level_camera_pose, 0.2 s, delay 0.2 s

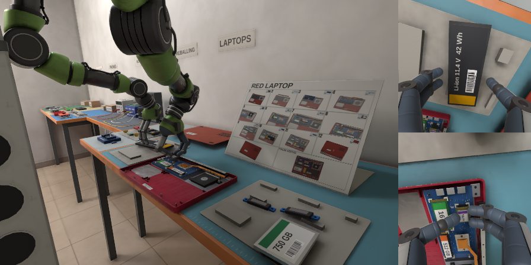R -104 269 746, -1 100 0, 76 0 65, 12, tips 0 -16 129, 12 14 131, -12 14 131. L -208 246 926, -1 100 -2, 62 2 78, 79, tips 0 49 146, 12 -47 147, -12 -48 147. Base. Camera 1089, -1 24 97, 100 5 0
R474567436499600500576500565012t500500500i500500500m500500500 L448562482499600498562502578079t500500500i500500500m500500500 B500500500

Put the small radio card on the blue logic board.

R474569436500600499576501565000t500504498i500497498m500497499 L448562482499600498562502578080
